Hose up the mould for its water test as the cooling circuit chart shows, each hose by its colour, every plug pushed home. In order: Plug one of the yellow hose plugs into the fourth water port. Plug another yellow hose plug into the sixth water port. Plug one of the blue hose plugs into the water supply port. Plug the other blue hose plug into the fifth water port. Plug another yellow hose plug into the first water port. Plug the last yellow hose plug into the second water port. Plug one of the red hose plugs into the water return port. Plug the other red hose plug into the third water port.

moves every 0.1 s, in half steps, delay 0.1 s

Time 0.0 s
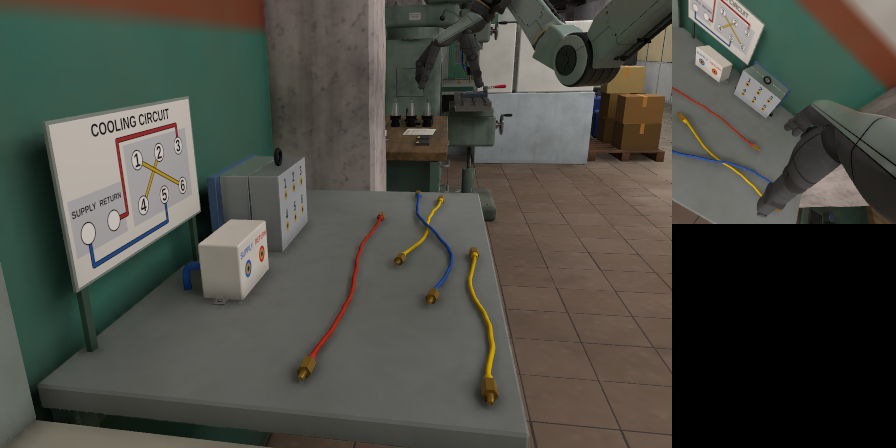C517 R572518594500600500401500516115t519487648i527625649m505626650r484626645e624506524

hold
R498500499
R496500498 B500500499
R497500497 B500500497
R497500497 B500500495
R495498496500498500500 B500500493
R492498494 B500500492
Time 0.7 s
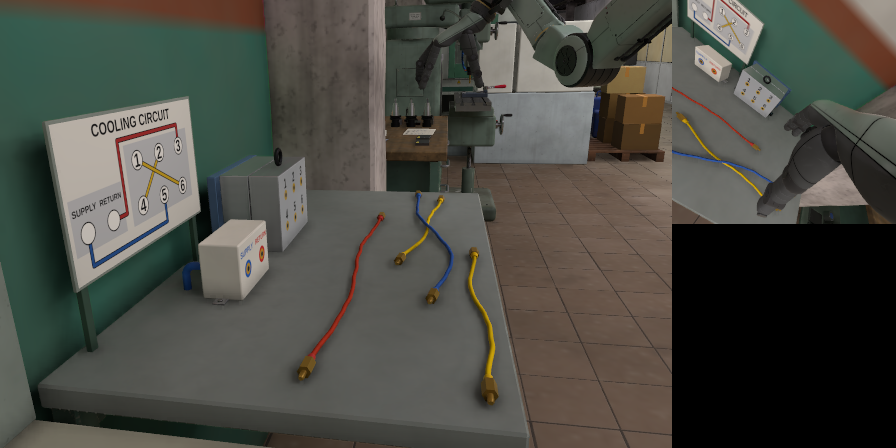C517 R572518595500600500401500517115t519487648i527625649m505626650r484626645e624506524

R488500493500498500500 B500500491
R484500491500496500500 B500500490
R481500488500496500500 B500500488
R478500486500496500500 B500500487
R477500483500496500500 B500500486
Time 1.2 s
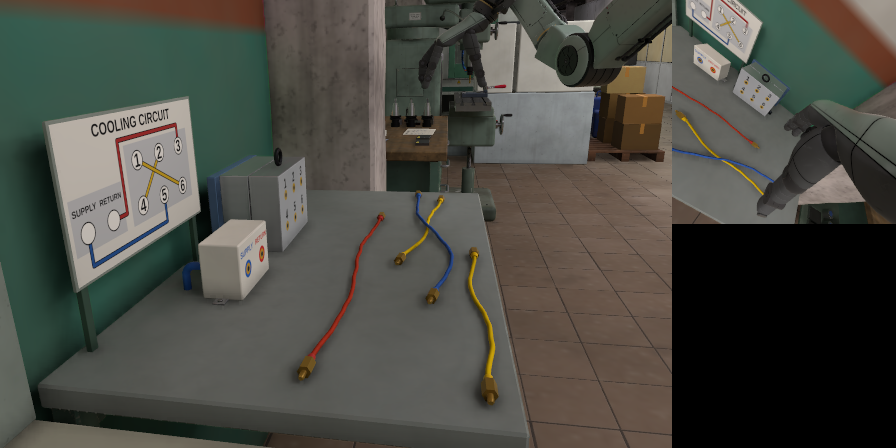C517 R574518596500600500402500518115t519487648i527625649m505626650r484626645e625506525

R475498483500496500500 B500500485
R471500481500494500500 B500500483
R467500480500494500500 B500500482
R466500479500494500500 B500500482
R464500478499492502500 B500500481
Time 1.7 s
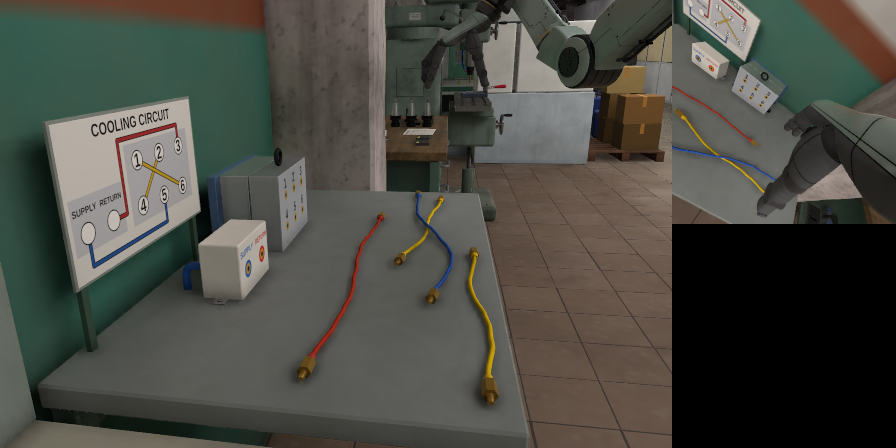C517 R576518597500600500402500519115t519487648i527625649m505626650r484626645e626507526

R463500475499492502500 B500500480
R461500475500492500500 B500500479
R459500474500492500500 B500500478
R455500472500492500500 B500500477
R455500472500492500500 B500500477
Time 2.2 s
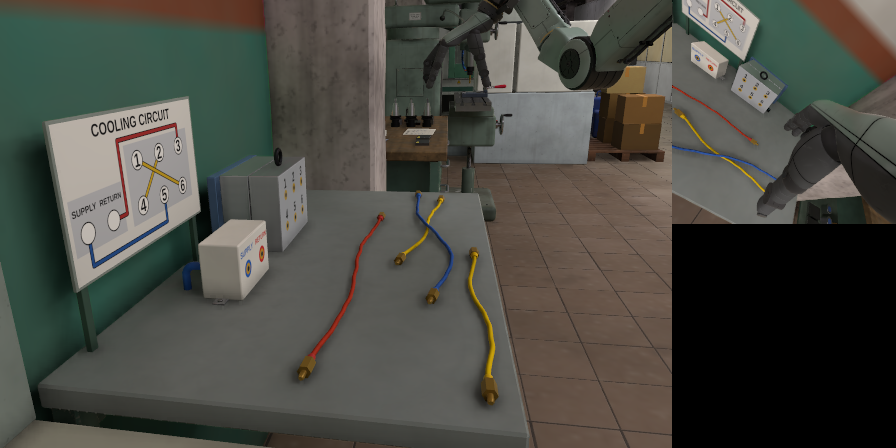C517 R577518598500600500402500519115t519487648i527625649m505626650r484626645e627508527

R453500473500492500500 B500500477
R452500471500490500500 B500500477
R450498470500490500500 B500500476
R450498470499492502500 B500500476
R450500470499492502500 B500500476
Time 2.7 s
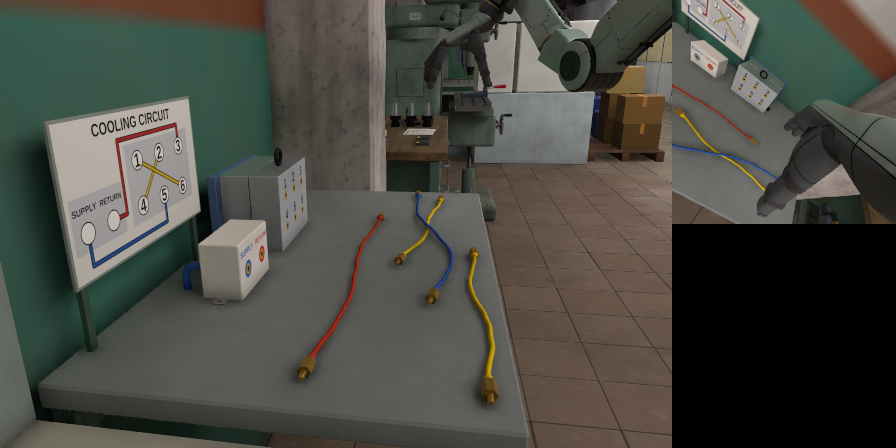C517 R578518598500600500402500520115t519487648i527625649m505626650r484626645e627509528

R450500470500490500500 B500500476
R450500470500490500500 B500500476
R450500470500490500500 B500500477
R451500468500490500500 B500500477
R451500468499492502500 B500500477
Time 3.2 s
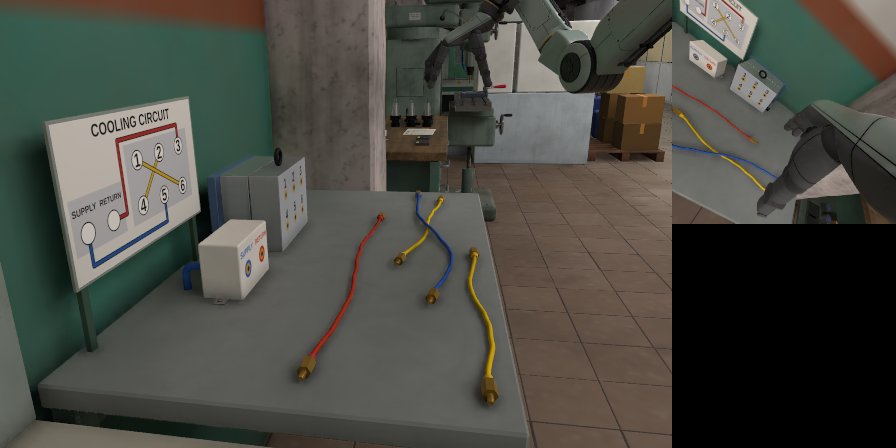C517 R578518598500600500402500520115t519487648i527625649m505626650r484626645e628510529

R452500471499492502500 B500500477
R454500471500490500500 B500500478
R454500471500490500500 B500500479
R454500471500492500500 B500500480
R455500472500492500500 B500500481
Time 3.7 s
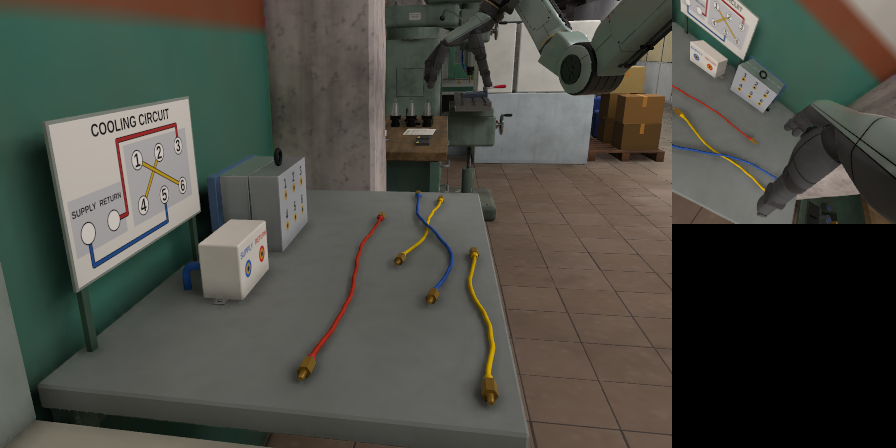C517 R578518598500600500402500520115t519487648i527625649m505626650r484626645e628510529

R456498475500492500500 B500500481
R458498476499492502500 B500500482
R462500477499492502500 B500500483
R462500477500492500500 B500500485
R464500478500494500500 B500500486
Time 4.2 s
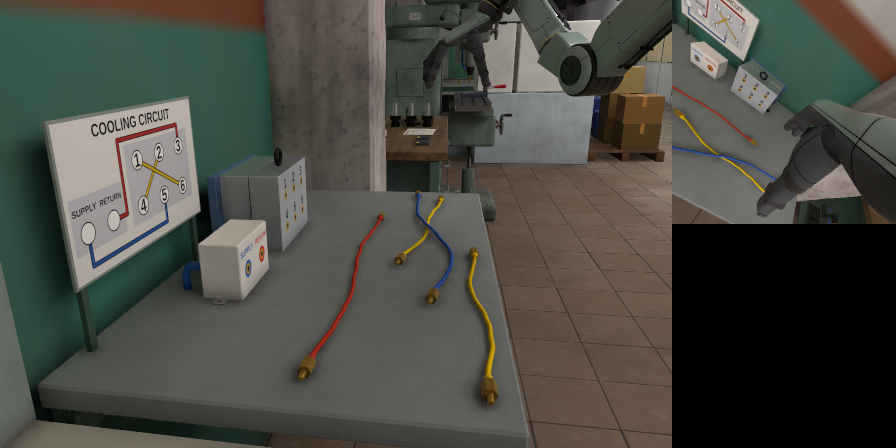C517 R577518598500600500402500519115t519487648i527625649m505626650r484626645e628511530

R466500479500494500500 B500500487
R471500481500494500500 B500500488
R475498483 B500500489
R476500485500496500500 B500500491
R478500486500494500500 B500500493
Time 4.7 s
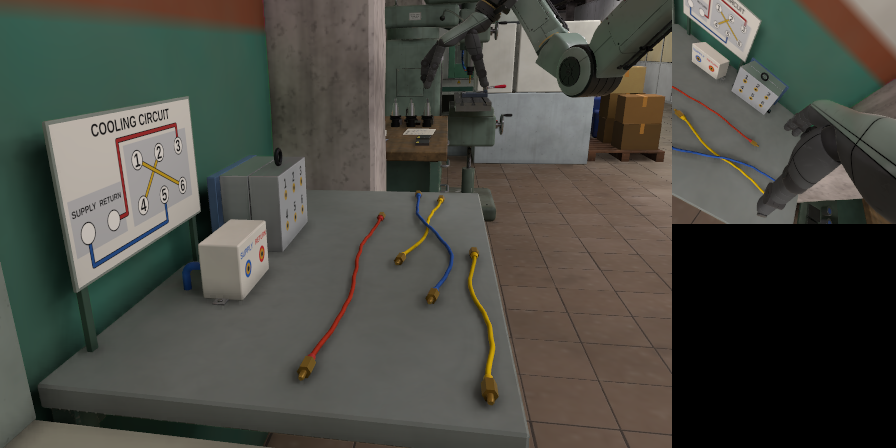C517 R575518597500600501402500518115t519487648i527625649m505626650r484626645e628511530

R480500487 B500500494
R482500490500498500500 B500500495
R488500493500498500500 B500500496
R490500493
R489500491499496502500
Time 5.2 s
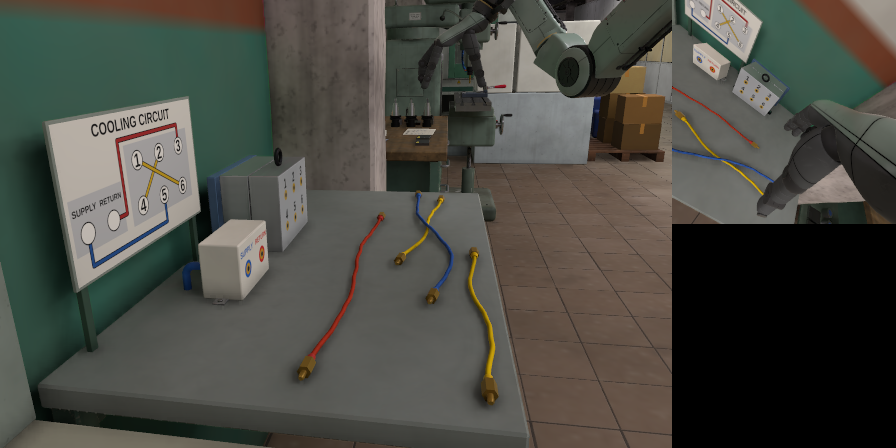C517 R574518596500600501402500518115t519487648i527625649m505626650r484626645e627512530

R488500488 B501500497
R491500485498498499500 B504500494
R496500485498498499500 B506500490
R494502482500496500500 B507500487
R492502477500496500500 B508500483
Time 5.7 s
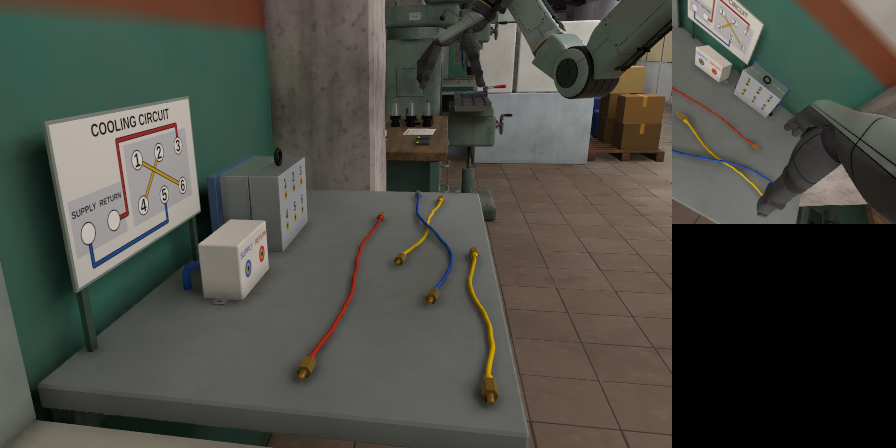C517 R573518595500600500401500517115t519487648i527625649m505626650r484626645e626512530

R488498471500496500500 B510500481
R485498465500494500500 B511500480
R479502463500494500500 B511500480
R475502461500492500500 B511500479
R475498461498492499500 B511500479
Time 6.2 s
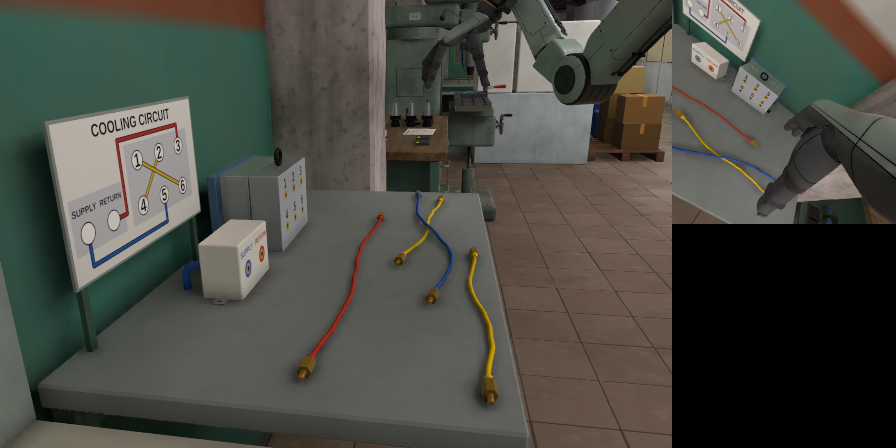C517 R576518597500600500402500519115t519487648i527625649m505626650r484626645e627516533

R475500461498492499500 B510500480
R475500463500492500500 B509500483
R473500467500494500500 B508500485
R473498471500494500500 B507500488
R478500475499494502500 B505500492
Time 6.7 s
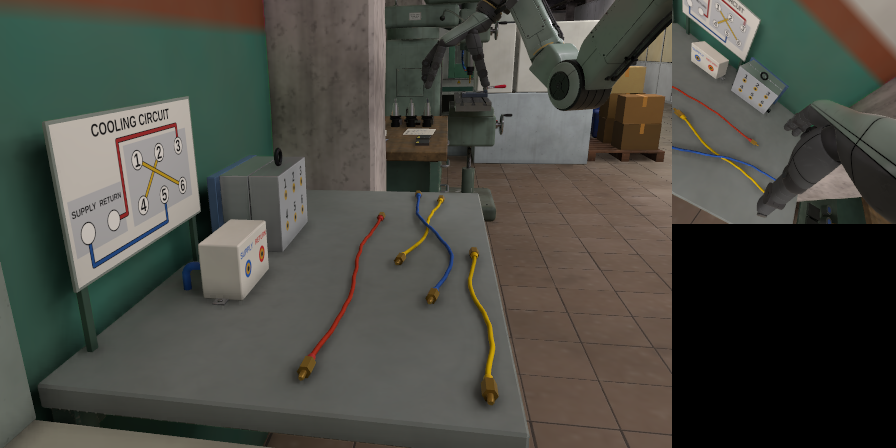C517 R576518597500600501402500519115t519487648i527625649m505626650r484626645e625519535

R482500481499496502500 B502500496
R484500487498496499500
R487498490
R490498493500498500500
R493500497
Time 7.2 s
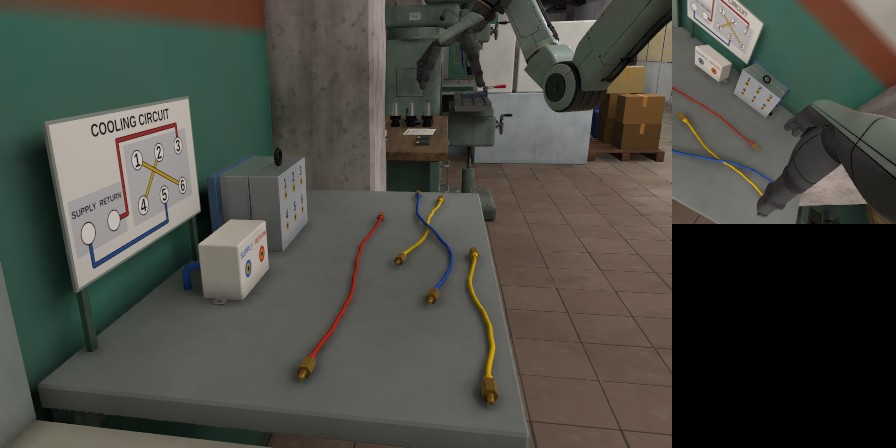C517 R572518595500600500401500517115t519487648i527625649m505626650r484626645e623519535

hold
hold
hold
hold
Ri499500500m500496500
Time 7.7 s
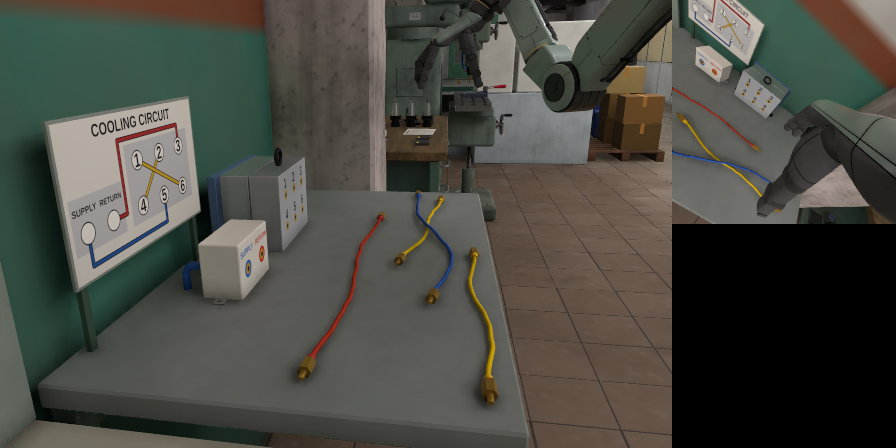C517 R571518594500600500401500516115t519487648i527625649m505626650r484626645e623519535

Ri497500500m500472496r500482501
Ri494500500m501440475r500449490
Ri494500499m502438453r502426457
Rm502460449r503443438
Rm502484468r503475447
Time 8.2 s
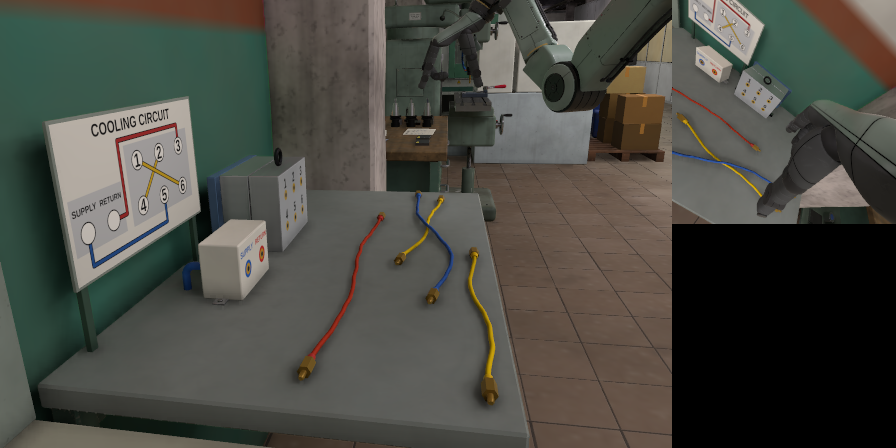C517 R571518594500600500401500516086t519487647i521622649m506561615r485559621e623519535

Ri499504499m501496489
Rm501498493r500500492
Rt500501500i499500500
R495504491t500504501i500493501r500500499
R490508483t500507501i500489501
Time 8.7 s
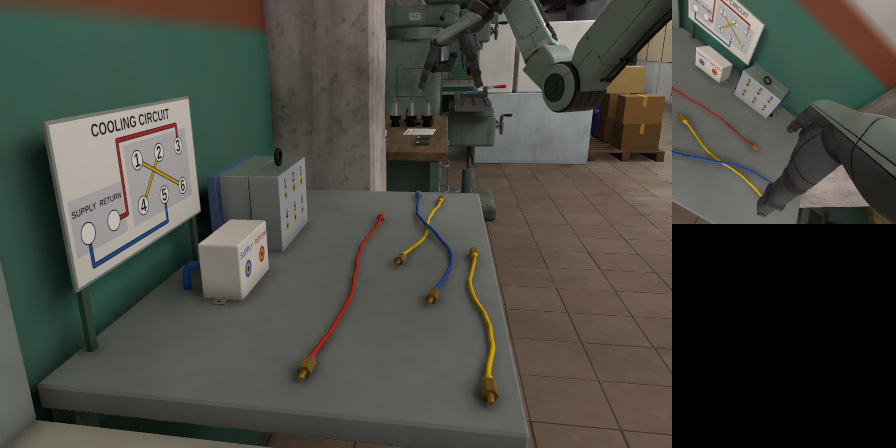C517 R571518594500600500401500516081t520488648i520623649m508553590r486548580e623519535

R484514471498502499500t500510501i500489500
R478518460496502500500t500511501i500490500
R472526449493504501500t500511500i500490500
R467530440490506502500t500511500i500490497
R462536431488508503500t500510500i500489491
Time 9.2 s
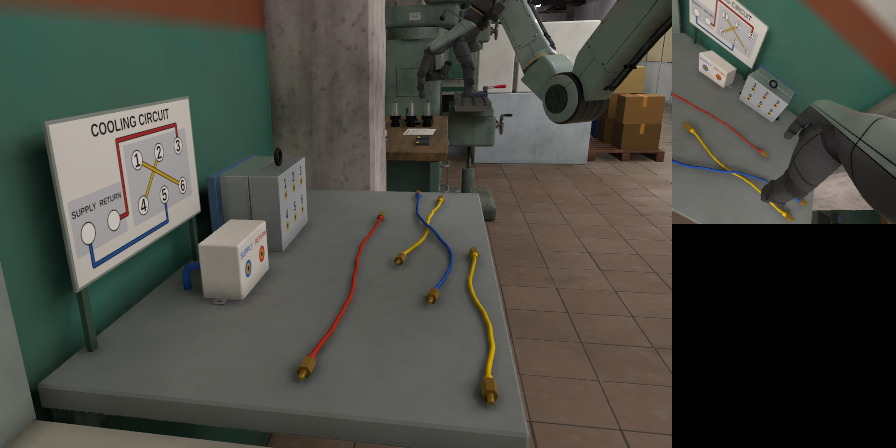C517 R565524583500600496402500519057t520503649i520605650m508553590r487548580e621524528

R457540423488508503500t500509496i501490486
R456542420486508503500t500510489i502491484
R456542420486510503500t501510484i501497492
R457540423487510505500t502508484i501497495
R458540421487508505500t501504490i500498498
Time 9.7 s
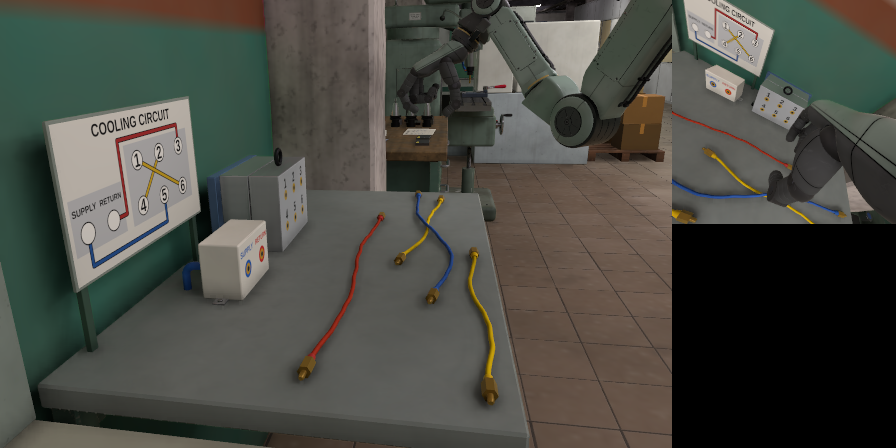C517 R553535561496599484404501527033t521520636i522591632m508553590r487548580e620533513

R458542421485508504500t500503497i500499500
R458542421485508504500t500506500i501494498m500500498r500500498
R458540425487508505500t500501499i500499499m499500500r499500500
R462536431489508506500t500501500i500499499r500500499
R468532438491506505500t501499498i500502500m500500501r500500501
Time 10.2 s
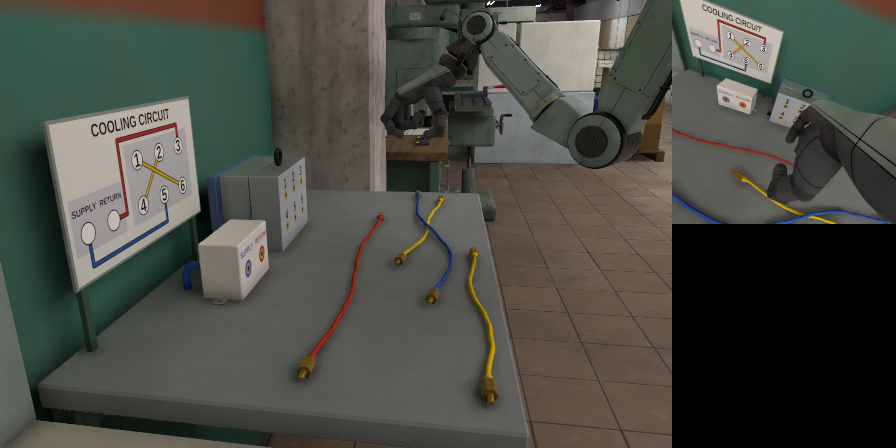C517 R541546539490595472406501535025t522525630i522586630m508553589r486548579e623540497

R472528444494504504500
R476522455i500501500
R480518465497502501500
R487514475
R492508483
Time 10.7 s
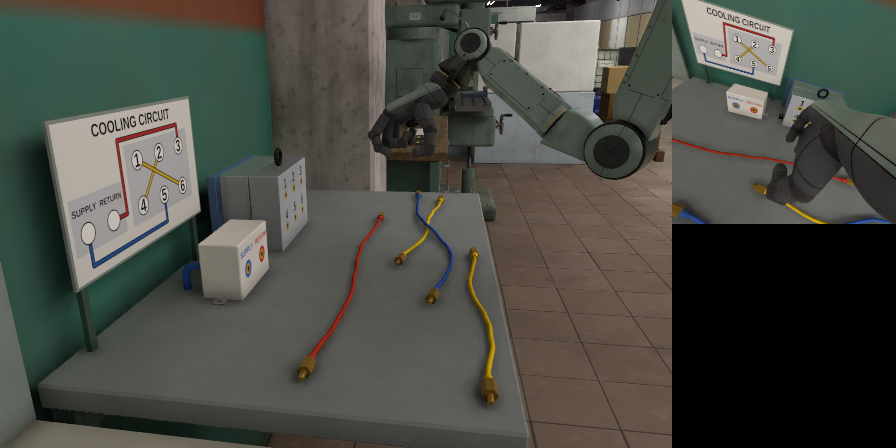C517 R533553526487594468407500538026t522525628i522588630m508553589r487548580e626543488

R495502491
R498502495
hold
hold
hold
R500504500
